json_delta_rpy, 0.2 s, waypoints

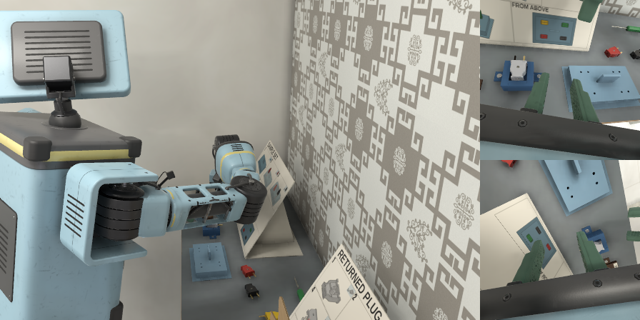R 523 -29 151, 0 0 -100, -65 76 0, 48. L 455 77 101, 55 -65 -53, -76 -64 0, 32. Base. Camera -383 -1009 812, 66 67 -35, 72 -70 1

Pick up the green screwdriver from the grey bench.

{"right": {"position": {"x": -0.5, "y": -0.1, "z": 0.1}, "rotation": {"roll": 0.0, "pitch": -0.1, "yaw": 0.0}}, "left": {"position": {"x": -0.2, "y": 0.0, "z": -0.1}}, "base": {"forward": 15.7, "left": 0.7, "turn_left": 5.3}}
